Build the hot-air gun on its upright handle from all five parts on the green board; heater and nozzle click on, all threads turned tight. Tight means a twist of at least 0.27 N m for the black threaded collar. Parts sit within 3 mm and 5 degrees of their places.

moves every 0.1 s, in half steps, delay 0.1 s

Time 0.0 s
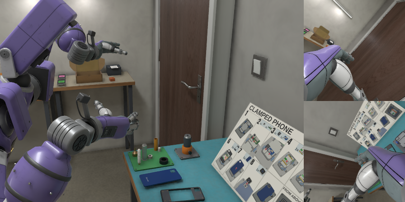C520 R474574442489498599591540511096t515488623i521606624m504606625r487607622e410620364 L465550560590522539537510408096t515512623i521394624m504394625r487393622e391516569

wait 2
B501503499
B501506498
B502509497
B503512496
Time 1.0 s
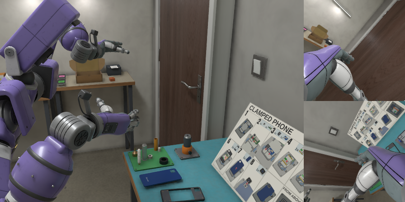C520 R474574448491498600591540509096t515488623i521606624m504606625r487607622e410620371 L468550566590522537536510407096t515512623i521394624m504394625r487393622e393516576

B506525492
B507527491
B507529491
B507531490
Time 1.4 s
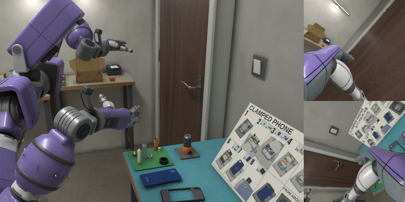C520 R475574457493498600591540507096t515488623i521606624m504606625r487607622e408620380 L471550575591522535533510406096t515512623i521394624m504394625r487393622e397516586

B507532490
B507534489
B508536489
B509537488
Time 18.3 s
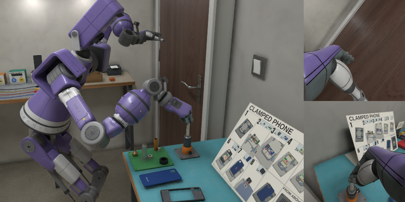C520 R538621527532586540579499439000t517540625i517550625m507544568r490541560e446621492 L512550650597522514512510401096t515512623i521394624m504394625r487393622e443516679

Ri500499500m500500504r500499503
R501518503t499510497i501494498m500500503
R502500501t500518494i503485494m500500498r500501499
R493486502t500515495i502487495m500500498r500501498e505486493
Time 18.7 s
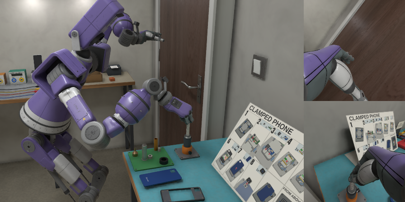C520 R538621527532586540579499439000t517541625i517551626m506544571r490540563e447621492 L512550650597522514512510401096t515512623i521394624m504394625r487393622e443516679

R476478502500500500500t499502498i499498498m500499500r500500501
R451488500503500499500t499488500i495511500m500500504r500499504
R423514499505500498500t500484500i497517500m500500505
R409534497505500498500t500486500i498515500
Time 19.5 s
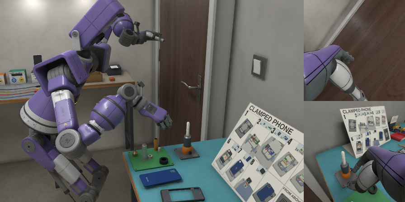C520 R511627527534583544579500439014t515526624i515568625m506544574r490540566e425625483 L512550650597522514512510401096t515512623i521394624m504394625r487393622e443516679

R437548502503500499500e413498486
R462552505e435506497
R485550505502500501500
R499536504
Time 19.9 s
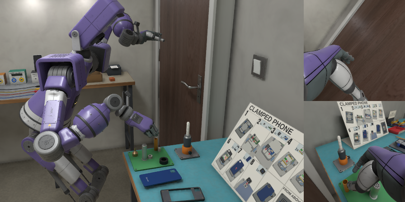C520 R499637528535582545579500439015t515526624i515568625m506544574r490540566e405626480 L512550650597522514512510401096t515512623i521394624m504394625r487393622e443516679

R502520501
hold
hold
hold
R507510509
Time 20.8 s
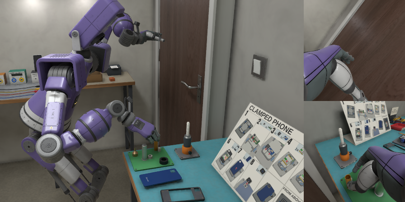C520 R501644531535582545579500439015t515526624i515568625m506544574r490540566e405631484 L512550650597522514512510401096t515512623i521394624m504394625r487393622e443516679

R508516512
R504510506
hold
R500500500
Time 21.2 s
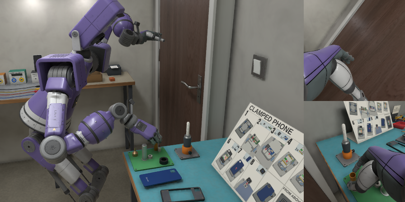C520 R503647533535582545579500439015t515526624i515568625m506544574r490540566e407633487 L512550650597522514512510401096t515512623i521394624m504394625r487393622e443516679

Rt500502500i500498500
Rt500505500i500496500
Ri500496500
Ri500495500
Rt500503500i500495500
Rt499503500i500495500
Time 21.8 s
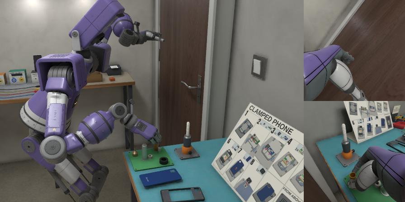C520 R503647533535582545579500439008t516531624i516564625m506544574r490540566e407633487 L512550650597522514512510401096t515512623i521394624m504394625r487393622e443516679

Ri500495500
Rt500501499i500498499
Rt501505499i501494498m500500498r500500498
Rt501506498m500500497r500500497
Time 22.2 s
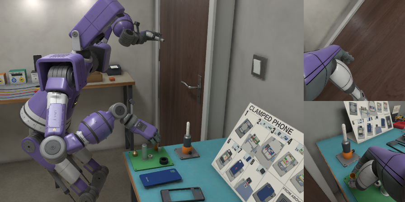C520 R503647533535582545579500439006t515531624i515560626m506544574r490540566e407633487 L512550650597522514512510401096t515512623i521394624m504394625r487393622e443516679

Rt501507498
Rm500500497r500500497
Ri501494499m500500497r500500497
Ri501494498m500500497
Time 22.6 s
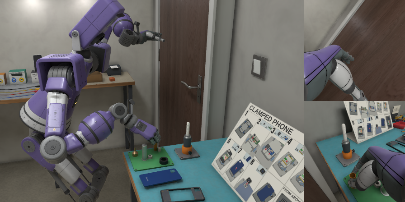C520 R503647533535582545579500439004t515532624i516560625m507544571r490540563e407633487 L512550650597522514512510401096t515512623i521394624m504394625r487393622e443516679

Rt500505499m500500497r500501497
R500498500
R500488500m500500497
R503474499
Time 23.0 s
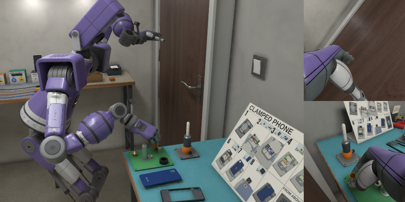C520 R503647533535582545579500439005t515532624i516559625m507544568r490541559e407633487 L512550650597522514512510401096t515512623i521394624m504394625r487393622e443516679

R507452498
R516434498
R534424494498500499500
R552418492e584476498
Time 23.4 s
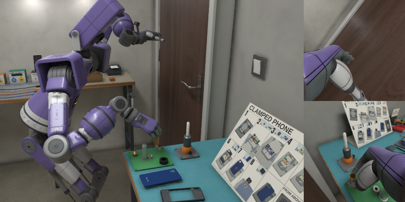C520 R505638533535582545579500439005t515532624i516559625m507544566r490541559e413632486 L512550650597522514512510401096t515512623i521394624m504394625r487393622e443516679

R561418491499500497500e590470500
R561418491t501507499r500501499
R559420492
R561422491
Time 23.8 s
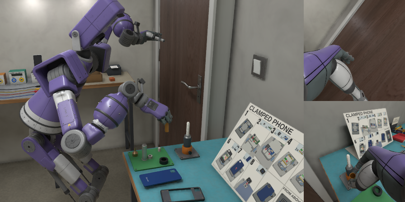C520 R517620531536582545579499439005t515532624i516559625m507544566r490542558e431626486 L512550650597522514512510401096t515512623i521394624m504394625r487393622e443516679

R566436491499500497500
R568454490
R566476491499500497500
R555496491
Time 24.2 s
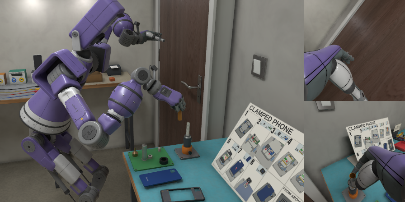C520 R530607529536582544579498439005t515532625i516560625m507544566r490542558e447619490 L512550650597522514512510401096t515512623i521394624m504394625r487393622e442516679

R530514494
R511522498
R501516498
hold
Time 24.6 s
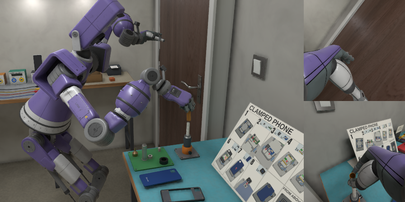C520 R538608528537582544579497439005t515532625i516560625m507544566r490542558e450618492 L512550650597522514512510401096t515512623i521394624m504394625r487393622e442516679

R500500500
hold
hold
R501502498502500505500
R501502496505500510500
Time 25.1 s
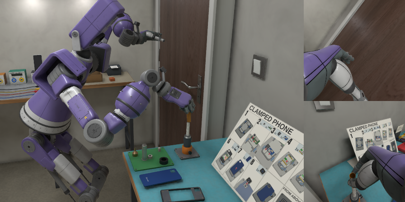C520 R538609528537582544579498439005t515532625i516560625m507544566r490542558e449619492 L512550650597522514512510401096t515512623i521394624m504394625r487393622e442516679

R501502498505500508500
hold
R500500500
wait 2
R500504500
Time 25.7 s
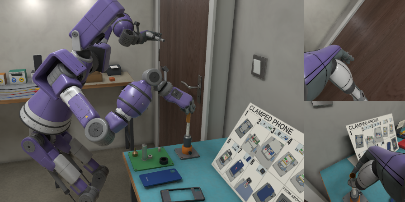C520 R538609527533582547579503439005t515532625i516560625m507544566r490542558e450618493 L512550650597522514512510401096t515512623i521394624m504394625r487393622e442516679

R500510500t502507498i501495499
R500514500
R500514500
R500520500
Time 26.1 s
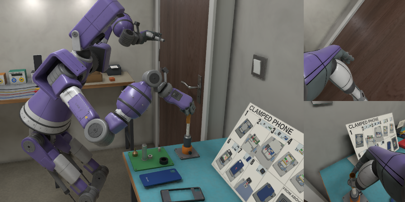C520 R538611527533582547579503439004t516533624i516560626m507544566r490542558e450618493 L512550650597522514512510401096t515512623i521394624m504394625r487393622e442516679

R500526500
R500528500
R500530500
R500530500
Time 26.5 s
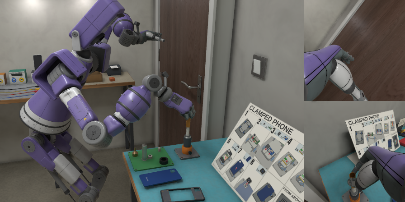C520 R538616527533582547579503439004t517533624i516561626m507544566r490542558e447621493 L512550650597522514512510401096t515512623i521394624m504394625r487393622e442516679

R500530500t500505498
R500528500e486506497
R500524500
R500518500
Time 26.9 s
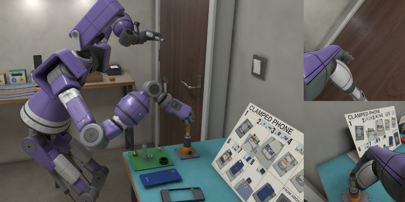C520 R538622528533582547579503439004t516533624i516560626m507544566r490542558e445623493 L512550650597522514512510401096t515512623i521394624m504394625r487393622e443516679

R499516502
hold
R500502500
hold
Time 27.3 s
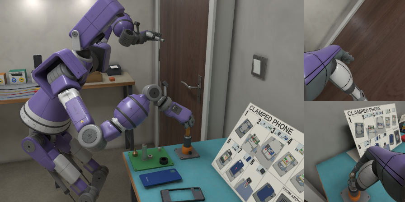C520 R538625528533582546579503439004t516533624i516560626m507544566r490542558e443624493 L512550650597522514512510401096t515512623i521394624m504394625r487393622e443516679

hold
Rt500503499i500497499
Rt500501500i500500501
Rt500499500i500501500
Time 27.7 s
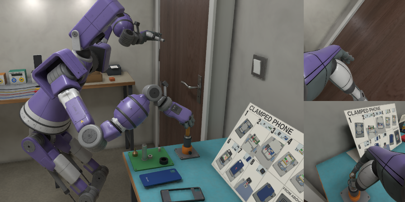C520 R538625527533582546579503439005t516532624i516560626m507544566r490542558e443624493 L512550650597522514512510401096t515512623i521394624m504394625r487393622e443516679

Rt500498500i500502500
Rt500498500i500502499
Rt501497500i500503500
Rt500497500i499505500m500500502r500499502
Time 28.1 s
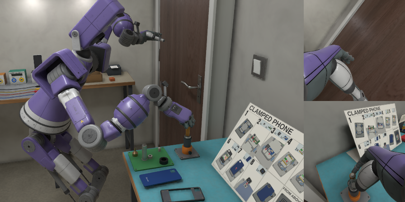C520 R538625527533582546579503439008t516530624i516563626m507544566r490542558e443624493 L512550650597522514512510401096t515512623i521394624m504394625r487393622e443516679

Ri499504500r500499505
Rm500500502r500499505
Rt499499500m500500502r500499505
Rm500500502r500499504
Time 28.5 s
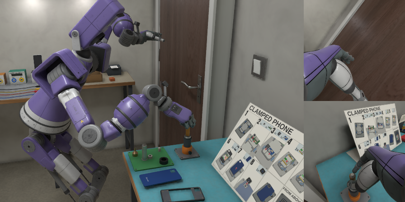C520 R538625527533582546579503439013t516528624i515567626m507544568r490541562e443624493 L512550650597522514512510401096t515512623i521394624m504394625r487393622e443516679

Rm500500502
Rm500500502
Rm500500502
R496492494m499500502
R487480484m499500502
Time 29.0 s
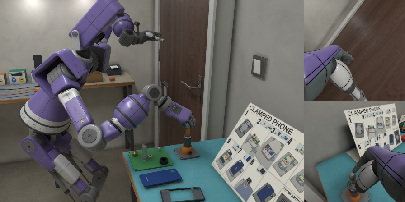C520 R538625527533582547579503439013t515527624i515567626m507544571r490540566e443624493 L512550650597522514512510401096t515512623i521394624m504394625r487393622e443516679

R468480473t500496501i500503500m500500502
R444492466m500500502
R423504466501500498500t500497500m500500502
R411516468501500496500
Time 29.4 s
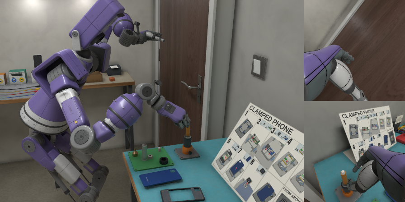C520 R529622522533582546579503439018t515524625i515570626m506544573r490540566e437623488 L512550650597522514512510401096t515512623i521394624m504394625r487393622e443516679

R403524467
R403526467501500498500
R403524469
R404524470501498498500
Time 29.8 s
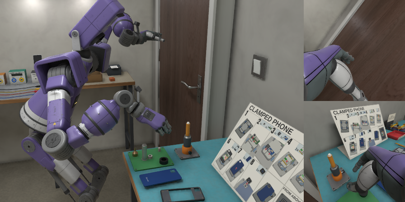C520 R509627515536581547579501438018t515524624i515570626m506543574r490540566e414624479 L512550650597522514512510401096t515512623i521394624m504394625r487393622e443516679

R406526471501498498500
R408528471501500498500
R431534478
R465542491
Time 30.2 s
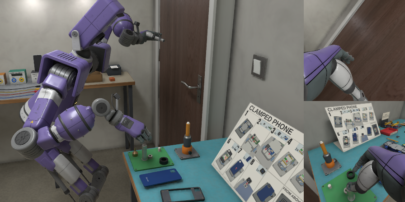C520 R490632509537580547579500439018t515524624i515570626m506543574r490540566e387622480 L512550650597522514512510401096t515512623i521394624m504394625r487393622e443516679

R489538500
hold
R500506500
hold
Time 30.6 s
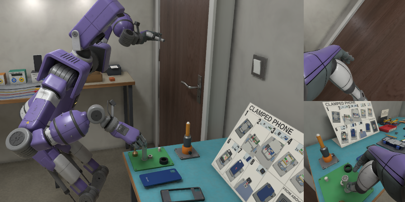C520 R487638509537580547579500439018t515524624i515570626m506543574r490540566e379625485 L512550650597522514512510401096t515512623i521394624m504394625r487393622e443516679

hold
R506510507
R511520515
R514524518
R513524518
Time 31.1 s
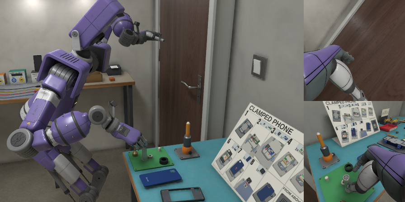C520 R488640510536580547579500439018t515524624i515570626m506543574r490540566e381626485 L512550650597522514512510401096t515512623i521394624m504394625r487393622e443516679

R511522515
R508516512
R504508506
R501502503
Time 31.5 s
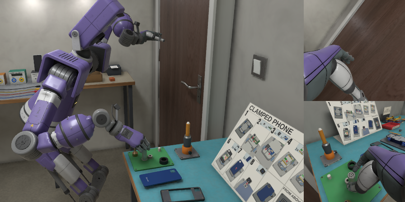C520 R491645513536580547579500439018t515524624i515570626m506543574r490540566e383629487 L512550650597522514512510401096t515512623i521394624m504394625r487393622e443516679

hold
Rt500505500i500494500
hold
Rt500505500i500494500
Rt500504500i500494499
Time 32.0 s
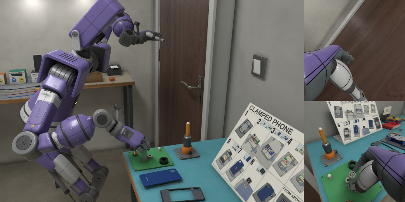C520 R491645514537580547579500439013t515527624i515566626m506543574r490540566e383629487 L512550650597522514512510401096t515512623i521394624m504394625r487393622e443516679

Rt500504500i500494500
Ri500496500
Rt500503499i500496499
Rt500506498i501493497m500500497r500500497
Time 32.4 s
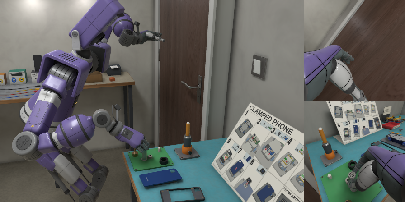C520 R491645514537580547579500439009t515529625i515562626m506543574r490540566e383629487 L512550650597522514512510401096t515512623i521394624m504394625r487393622e443516679

hold
Rt500509498i501492498m500500497r500500497
Rt501507499i501495499m500500497r500500497
Rt501506499m500500497
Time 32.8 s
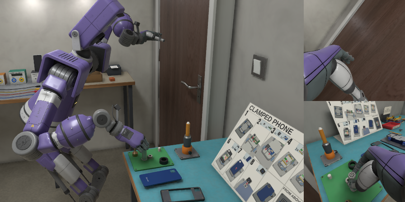C520 R491645514536580547579500439008t515529624i515561625m506544571r490540563e383629487 L512550650597522514512510401096t515512623i521394624m504394625r487393622e443516679

Rm500500497r500501498
R500494500
R500482500
R506462502
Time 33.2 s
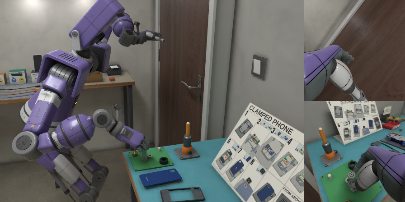C520 R491645514536580547579500439008t515530624i516562626m506544568r490541560e383629487 L512550650597522514512510401096t515512623i521394624m504394625r487393622e443516679

R518444505
R536434512497500503500
R558432522493500506500
R574434526491500507500
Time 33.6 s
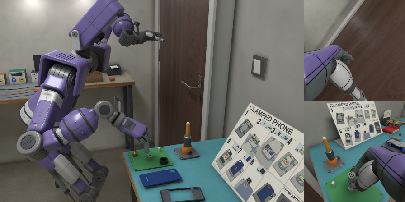C520 R494634515536581547579500439008t515530624i516562626m506544568r490541560e393626482 L512550650597522514512510401096t515512623i521394624m504394625r487393622e443516679

R580434526491500507500
R582430527491500507500
R579432528492500505500t501507498i501493498
R578430530492498505500t501508498m500500499r500501499
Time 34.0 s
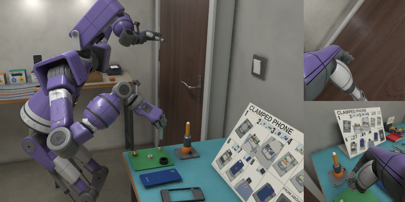C520 R510621520531586541579501439008t515530624i516562626m506544568r490541560e423621479 L512550650597522514512510401096t515512623i521394624m504394625r487393622e443516679

R578432530492498505500t501507498m500500498
R579440528490500505500
R579452528490500505500r500500499
R571470527492500503500
